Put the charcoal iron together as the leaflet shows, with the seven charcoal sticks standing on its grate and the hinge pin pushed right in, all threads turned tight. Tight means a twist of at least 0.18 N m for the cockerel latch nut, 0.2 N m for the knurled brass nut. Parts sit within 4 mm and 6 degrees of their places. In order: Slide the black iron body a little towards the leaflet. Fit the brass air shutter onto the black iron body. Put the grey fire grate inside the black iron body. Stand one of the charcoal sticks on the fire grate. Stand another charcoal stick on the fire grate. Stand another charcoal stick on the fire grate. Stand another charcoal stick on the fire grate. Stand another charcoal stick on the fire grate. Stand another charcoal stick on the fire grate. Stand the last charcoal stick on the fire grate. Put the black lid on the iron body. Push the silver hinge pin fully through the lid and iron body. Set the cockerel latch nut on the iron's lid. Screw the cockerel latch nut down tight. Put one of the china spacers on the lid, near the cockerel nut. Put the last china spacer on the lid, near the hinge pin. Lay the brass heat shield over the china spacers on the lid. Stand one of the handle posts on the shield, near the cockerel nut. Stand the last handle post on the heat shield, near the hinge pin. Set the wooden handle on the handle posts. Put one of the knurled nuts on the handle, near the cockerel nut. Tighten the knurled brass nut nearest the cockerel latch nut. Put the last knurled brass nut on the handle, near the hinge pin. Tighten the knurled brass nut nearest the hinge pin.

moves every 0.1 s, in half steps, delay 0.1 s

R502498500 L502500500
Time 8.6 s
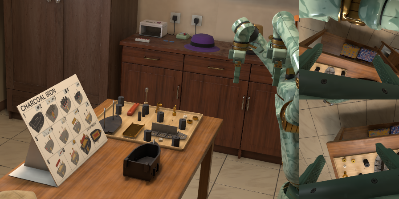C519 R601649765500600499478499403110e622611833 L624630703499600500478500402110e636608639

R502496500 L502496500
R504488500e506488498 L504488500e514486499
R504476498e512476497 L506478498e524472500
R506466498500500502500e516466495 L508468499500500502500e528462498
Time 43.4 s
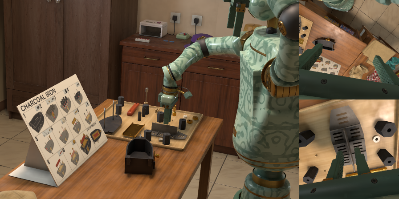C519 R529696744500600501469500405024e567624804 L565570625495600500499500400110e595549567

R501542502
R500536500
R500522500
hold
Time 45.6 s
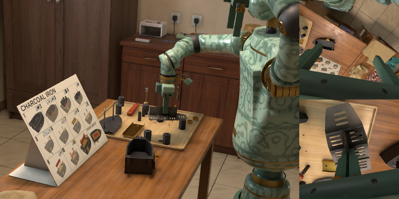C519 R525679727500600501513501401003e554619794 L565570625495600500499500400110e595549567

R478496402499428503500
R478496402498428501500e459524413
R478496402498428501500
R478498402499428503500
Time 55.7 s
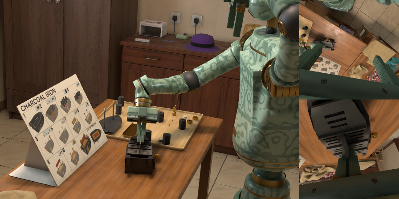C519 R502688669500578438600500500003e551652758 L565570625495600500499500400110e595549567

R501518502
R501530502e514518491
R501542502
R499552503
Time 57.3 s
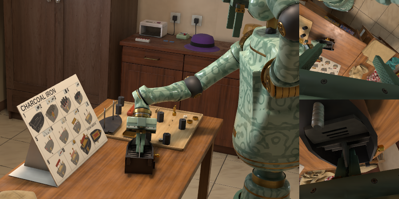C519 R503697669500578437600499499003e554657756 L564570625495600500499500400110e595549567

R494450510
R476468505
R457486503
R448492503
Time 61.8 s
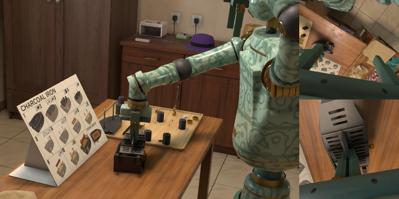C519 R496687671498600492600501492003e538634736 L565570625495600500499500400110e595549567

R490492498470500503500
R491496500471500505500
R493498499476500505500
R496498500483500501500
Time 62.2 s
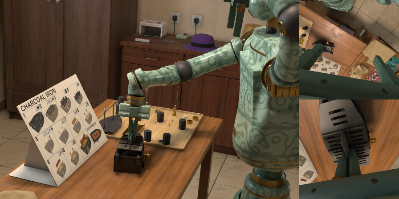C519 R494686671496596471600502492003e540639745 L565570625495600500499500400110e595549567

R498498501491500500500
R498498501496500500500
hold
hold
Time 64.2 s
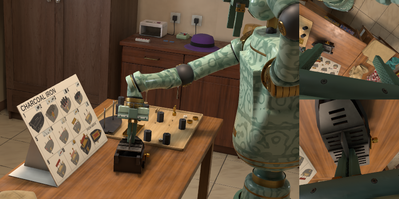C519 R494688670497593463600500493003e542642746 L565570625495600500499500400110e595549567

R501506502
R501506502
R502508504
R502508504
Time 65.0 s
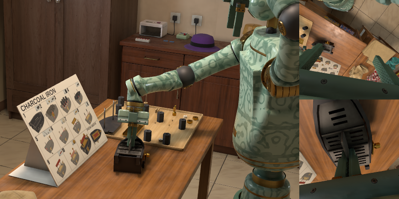C519 R494693671497593463600500492003e543644747 L565570625495600500499500400110e595549567

R501508502
R500508500
R502508499
R502508499
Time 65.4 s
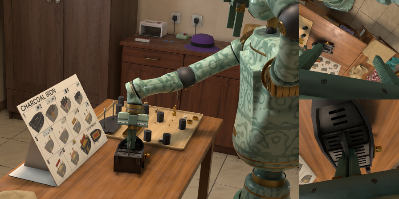C519 R494695671497593463600500492003e544645746 L565570625495600500499500400110e595549567

R502508499502500499500
R500508500504500500500
R500508500504500500500
R500510500504500500500
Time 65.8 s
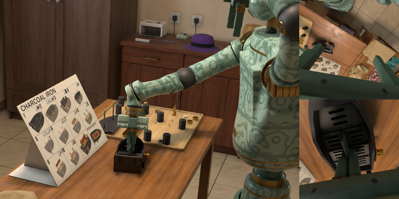C519 R494698671497593464600500492003e544646745 L565570625495600500499500400110e595549567

R502510499504500500500
R502508499504500500500
R502508499504500500500
R500506500504500500500
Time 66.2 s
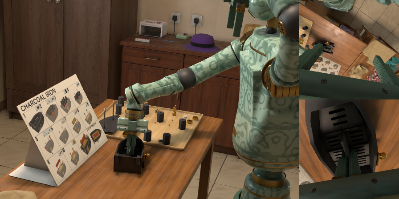C519 R494700671498595467600500492003e544646743 L565570625495600500499500400110e595549567

R500506500504500500500
R500508500506500499500
R500508500506500499500
R502504499504500500500
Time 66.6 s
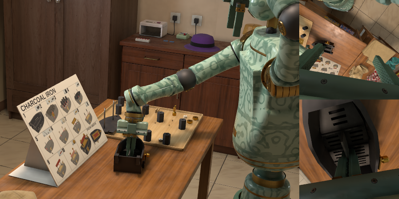C519 R494703671498596471600500492003e544645740 L565570625495600500499500400110e595549567

R503502501503500501500
R503502501503500501500
hold
hold
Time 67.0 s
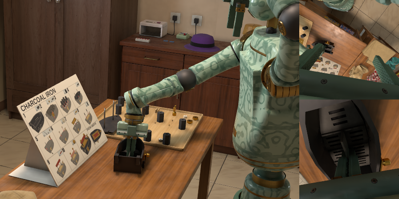C519 R494704671498597474600500492003e544645739 L565570625495600500499500400110e595549567

R500500500500500500512
hold
hold
hold
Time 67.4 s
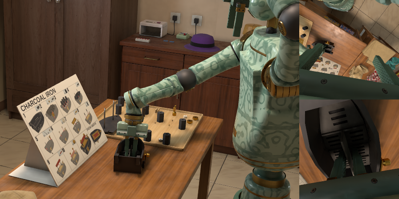C519 R494704671498597474600500492015e544645739 L565570625495600500499500400110e595549567

R500498500
R500480500
R501454502
R503426512502498499500
R507408528504494500500
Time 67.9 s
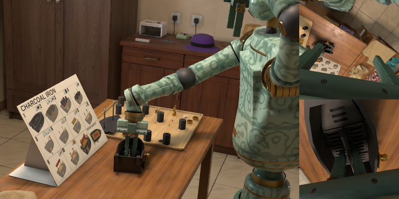C519 R494699671498597474600500492015e543644740 L565570625495600500499500400110e595549567

R511426565512484501500
R514462604518474500527
R517492627522468500500
R515502633523466502500
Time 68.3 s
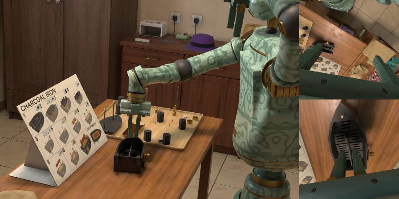C519 R496685684499598481600502503023e541638752 L565570625495600500499500400110e595549567

R512506632523466502500
R508506632523468502500
R501508632524468504500
R494508636525466506500
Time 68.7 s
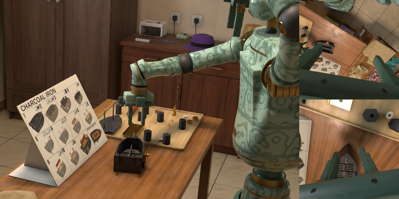C519 R497686712499600497596502528042e545636770 L565570625495600500499500400110e595549567

R489506634524466508500
R483504630520468510500
R475504629521468512500
R470504627521468512500e544504550
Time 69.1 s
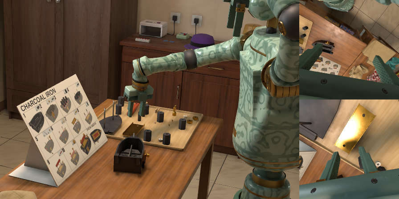C519 R495687740491599512586501551042e552635784 L565570625495600500499500400110e595549567

R465504626520468515500
R459502624519468516500
R454500622517468516500
R451502619515468517500
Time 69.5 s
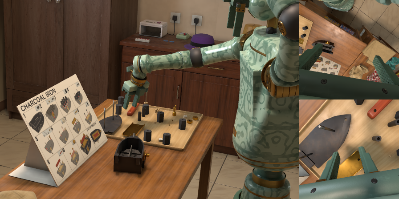C519 R487688767478595522572501570042e561635794 L565570625495600500499500400110e595549567

R449500615516470519500
R453500607515472517500
R464498582511478515500
R475498554507486510500
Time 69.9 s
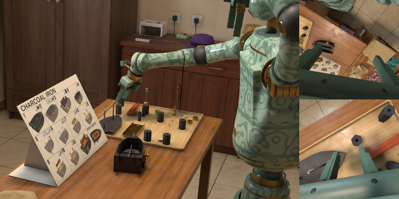C519 R477689791463590524554500584042e567633800 L565570625495600500499500400110e595549567

R486500527503492507500
hold
hold
hold
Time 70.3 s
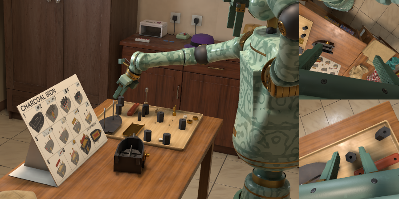C519 R473689799457587524548499588042e568633801 L565570625495600500499500400110e595549567

R505502496496500500500
R509504491493500499500
R507514492
R503526496
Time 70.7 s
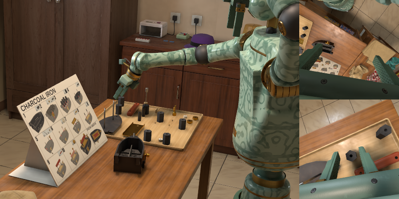C519 R474690798457588522548502588042e569633801 L565570625495600500499500400110e595549567

R499534498
R500536500
R502532499
R500524500
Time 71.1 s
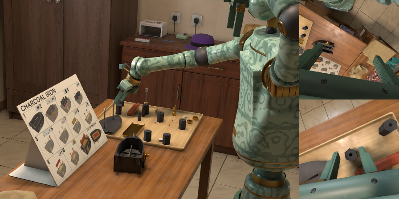C519 R475697797457588521548502588042e569635800 L565570625495600500499500400110e595549567

R500514500
hold
hold
R502498499500500500481
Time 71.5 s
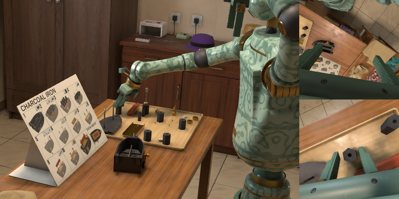C519 R475700797457588521548502588042e568637799 L565570625495600500499500400110e595549567

hold
hold
hold
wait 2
R500474500
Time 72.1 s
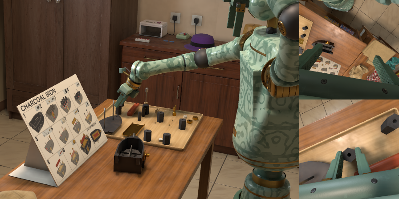C519 R475700797457588521548502588026e568637799 L565570625495600500499500400110e595549567

R500444500
R502410499
R502386495
R505382473497498499500
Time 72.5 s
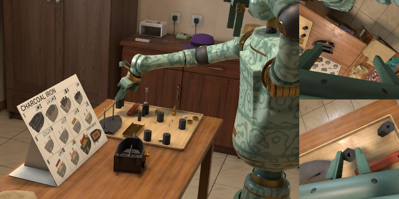C519 R475690797457588522548502588026e569633802 L565570625495600500499500400110e595549567

R506396444496496500500
R508434405496492502500
R509472376496490500500
R510496362494488501500
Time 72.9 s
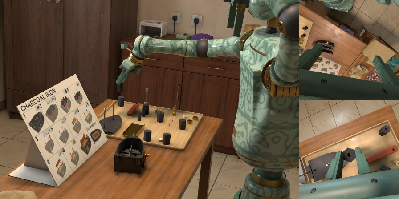C519 R476669786455587519545504589026e568627803 L565570625495600500499500400110e595549567

R510500360492486502500
R513500361492486502500
R514500362494488501500
R512500363494488501500
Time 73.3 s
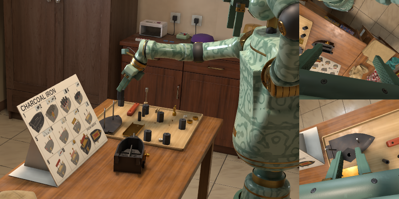C519 R478668757453588510537509593026e561630796 L565570625495600500499500400110e595549567

R512500363494488501500
R512500363494486501500
R512500363492486502500
R512500363492488502500
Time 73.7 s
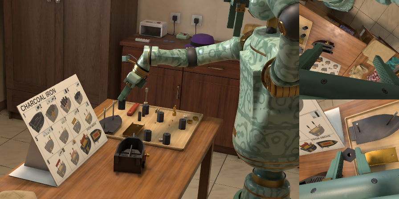C519 R481668728452587503528513595026e551633783 L565570625495600500499500400110e595549567

R512500363495488503500
R512498363495486503500
R513498365494486501500
R513498365492488502500
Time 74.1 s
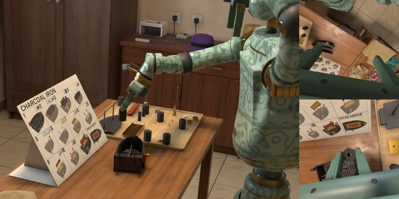C519 R483668698451587494519517597026e543635765 L565570625495600500499500400110e595549567

R514502367492488502500
R512524381494488501500
R509544403494490501500
R505554442
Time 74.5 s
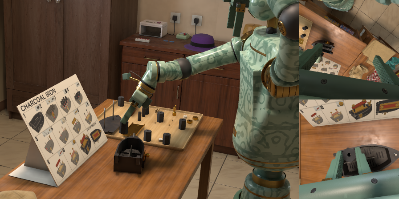C519 R486670670452586486510521597026e539636745 L565570625495600500499500400110e595549567

R502548481
R501530502
R500512504
R501502502
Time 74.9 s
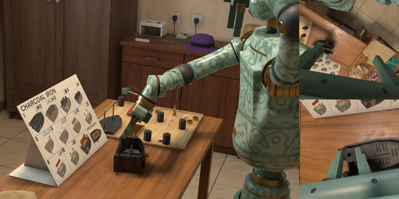C519 R486680663451586483508523597026e541640739 L565570625495600500499500400110e595549567

hold
hold
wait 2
R499498503
hold
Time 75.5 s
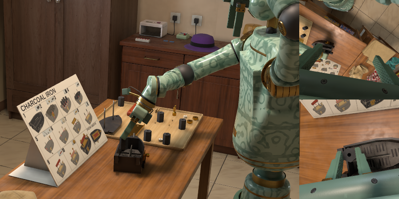C519 R486680663452586483508523597026e541640739 L565570625495600500499500400110e595549567

hold
hold
R503516501501500502500
R503534501
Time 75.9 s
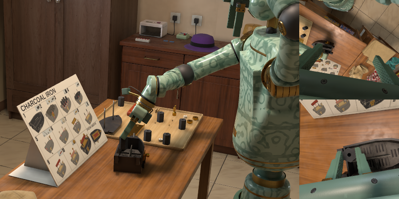C519 R486680663451586483508524597026e541640739 L565570625495600500499500400110e595549567

R501544502501502502500
R501544502
R503542501
R503536501
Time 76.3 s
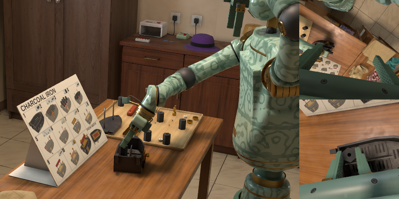C519 R486690663451586484509523597026e543644739 L565570625495600500499500400110e595549567

R501528502
R500518500
R500508500
hold
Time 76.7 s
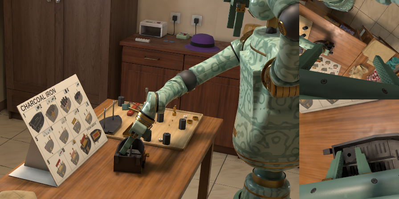C519 R487695663451585484509523597026e544646738 L565570625495600500499500400110e595549567

hold
hold
R500498500500500500517
hold
hold
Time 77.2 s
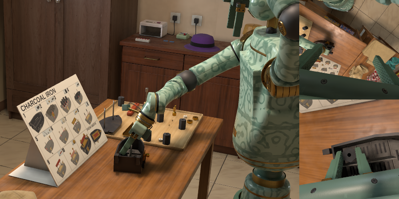C519 R487695663450585484509523597041e545646738 L565570625495600500499500400110e595549567

hold
R503488501
R503466501
R507446519503498501500
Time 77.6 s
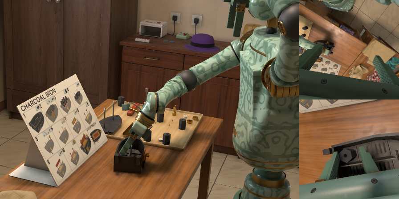C519 R487694663451585484509523597043e544646739 L565570625495600500499500400110e595549567

R518438547506498499500
R529454579508498498497
R538484602511496499497
R542510615513494500500
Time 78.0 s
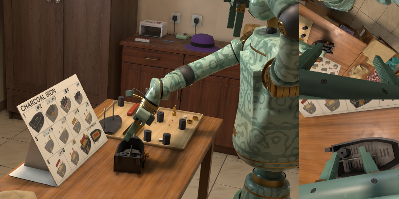C519 R490683673450586486507520598040e543643748 L565570625495600500499500400110e595549567

R544518621515494499500
R544518621514496498500
R544518619514496498500
R543518617515496499500
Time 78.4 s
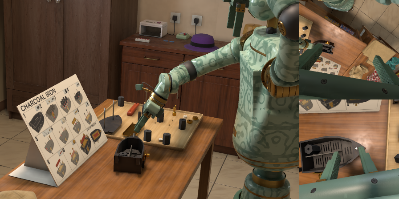C519 R499685697450587492503511599040e549644771 L565570625495600500499500400110e595549567

R543518613515496499500
R536516594513496498500
R526512568508498498500
R515506540
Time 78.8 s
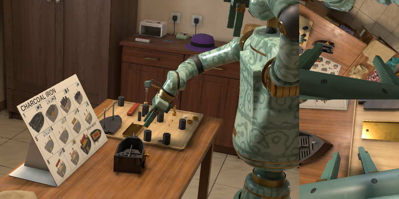C519 R507689720451587499500501600040e560641789 L565570625495600500499500400110e595549567

R506502517
R502500504502500499500
hold
hold
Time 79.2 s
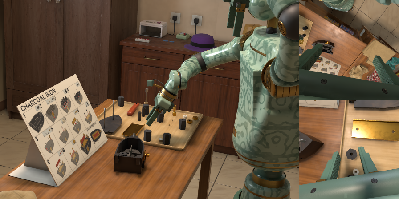C519 R508690726451587500500499600040e563639793 L565570625495600500499500400110e595549567

R500512500500496500500
R499526503
R499534503501496502500
R500534500499496503500
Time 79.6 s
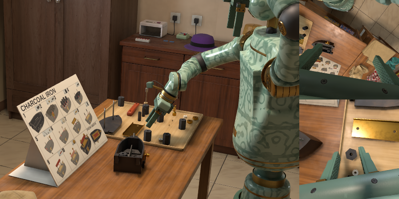C519 R508692726451587500498499600040e564640793 L565570625495600500499500400110e595549567

R502530499
R501524502
R500514500
hold
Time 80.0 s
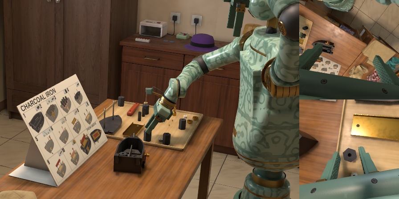C519 R508699726450587499496499600040e565643793 L565570625495600500499500400110e595549567

hold
R503498501500500500482
hold
R500500500
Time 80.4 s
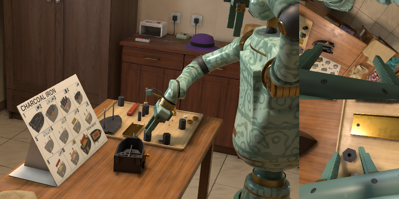C519 R508700726450587499496499600032e566643793 L565570625495600500499500400110e595549567

hold
hold
hold
R500476500
R501448497
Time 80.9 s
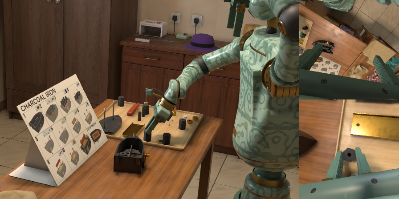C519 R508699726451587499496499600026e566643793 L565570625495600500499500400110e595549567

R499416485499502498500
R495402467497502499500
R488424428493504499500
R480460390488506499500
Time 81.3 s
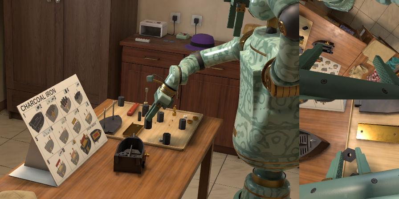C519 R508682721450587498497501600026e561638792 L565570625495600500499500400110e595549567

R476486372486508498500
R476494367484508499500
R478498366485506501500
R478498366485506501500
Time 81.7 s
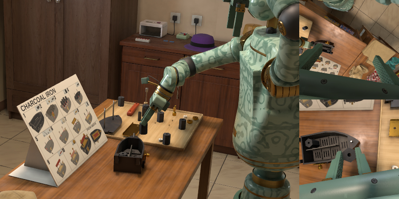C519 R503679694452587492503511599026e548640772 L565570625495600500499500400110e595549567

R478498371483506501500
R481498381486506502500
R486502411490504503500
R491506444492504502500
